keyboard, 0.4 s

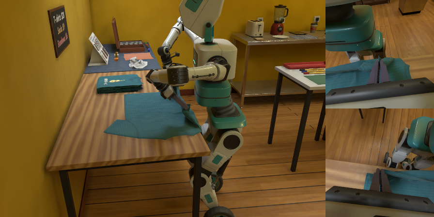R 83 654 1863, 34 94 5, 14 0 -99, 4. L 118 627 1410, 69 72 10, 14 0 -99, 5. Base. Camera 734, -1 41 91, 100 2 0

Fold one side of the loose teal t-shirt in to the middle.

R> d8 w1 x4 L> d9 B 9 0 0.0
